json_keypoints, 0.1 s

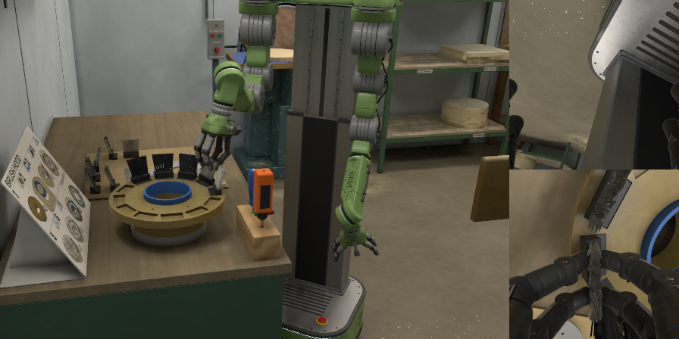R 560 -120 1002, 23 -13 -96, 90 -35 26, 1, tips 19 -8 145, 18 10 145, -18 10 145, -18 -8 145. L 87 215 555, -53 0 -85, 36 -90 -23, 126, tips 18 74 147, 18 -74 147, -18 -74 147, -18 74 147. Base. Camera 1836 622 1577, -84 -39 -37, -43 90 2
{"right": {"points": [532.6, -104.0, 1117.8, 550.6, -116.2, 999.4, 570.0, -123.7, 1005.0], "thumb": [18.6, -7.9, 145.1], "index": [18.4, 9.6, 145.4], "middle": [-18.4, 9.9, 145.3], "ring": [-18.4, -7.6, 145.4]}, "left": {"points": [151.2, 214.9, 657.1, 114.1, 149.4, 538.5, 60.8, 281.1, 572.3], "thumb": [18.4, 74.0, 146.6], "index": [18.4, -74.1, 146.5], "middle": [-18.4, -74.1, 146.5], "ring": [-18.4, 74.1, 146.5]}, "base": [0.0, 0.0, 0.000]}

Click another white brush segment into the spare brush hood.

{"right": {"points": [523.0, -104.2, 1107.9, 547.8, -116.5, 990.7, 565.5, -123.5, 996.9], "thumb": [18.6, 19.3, 127.3], "index": [18.4, -30.1, 115.8], "middle": [-18.4, -30.9, 116.1], "ring": [-18.4, 31.5, 117.5]}, "left": {"points": [151.5, 215.2, 656.9, 114.4, 149.6, 538.3, 61.1, 281.4, 572.2]}, "base": [0.1, 0.1, 0.000]}
